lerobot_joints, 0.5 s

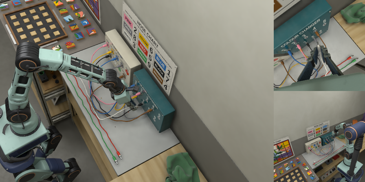R joints 18 15 -10 110 5 31 -5, 519 -246 187, 37 -19 -91, -44 -90 1, 14. Torso joints 316. Base. Camera -12 -875 1543, 37 42 -83, 81 -58 6
{"j1.pos": 18.0, "j2.pos": 14.5, "j3.pos": -10.0, "j4.pos": 110.2, "j5.pos": 5.3, "j6.pos": 30.8, "j7.pos": -5.1, "grip.pos": 10, "t1.pos": 316.1, "forward.pos": 0.0, "left.pos": 0.0, "turn_left.pos": 0.0}

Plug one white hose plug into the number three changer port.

{"j1.pos": 28.6, "j2.pos": 23.8, "j3.pos": 2.1, "j4.pos": 103.7, "j5.pos": 16.1, "j6.pos": 30.0, "j7.pos": -33.6, "grip.pos": 0, "t1.pos": 316.2, "forward.pos": 0.0, "left.pos": 0.0, "turn_left.pos": 0.0}
